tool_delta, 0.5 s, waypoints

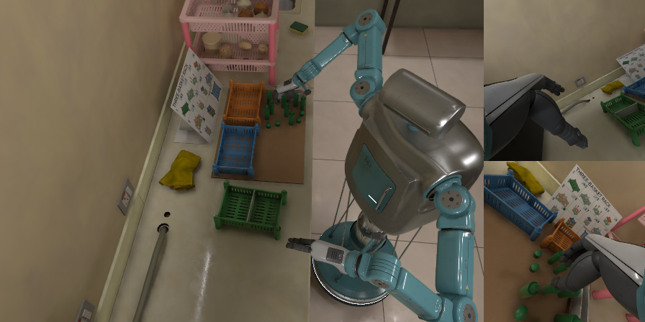R 115 1288 1237, -1 100 -1, -98 0 20, 35, tips 15 22 125, 21 72 125, 4 72 125. L 127 1023 416, -35 84 41, 89 43 -14, 96, tips 16 13 123, 21 -104 125, 4 -107 125. Base. Camera 1418, -5 81 58, 100 6 0

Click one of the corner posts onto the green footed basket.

R469488512500499500501t500500500i500499500m500499500 L500500500t500500500i501499499m500500500
